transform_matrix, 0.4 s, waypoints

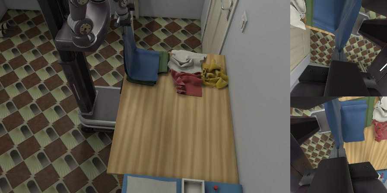R 249 -38 1116, 2 -1 -100, 100 1 2, 7. L 252 103 1115, 4 0 -100, -99 -11 -4, 5. Base. Camera 496 -1177 2140, -6 56 -83, 99 10 -1
right matrix: -0.008 1.000 0.024 0.249 1.000 0.008 -0.008 -0.038 -0.008 0.023 -1.000 1.116; gripper: 0.007
left matrix: 0.109 -0.993 0.035 0.252 -0.994 -0.109 0.000 0.103 0.004 -0.035 -0.999 1.115; gripper: 0.005
base: 0.000 0.000 0.000

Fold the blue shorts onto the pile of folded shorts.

right matrix: 0.000 1.000 0.015 0.271 1.000 0.000 -0.009 -0.037 -0.009 0.015 -1.000 1.112; gripper: 0.005
left matrix: 0.108 -0.994 0.022 0.275 -0.994 -0.108 0.002 0.104 0.000 -0.022 -1.000 1.111; gripper: 0.004
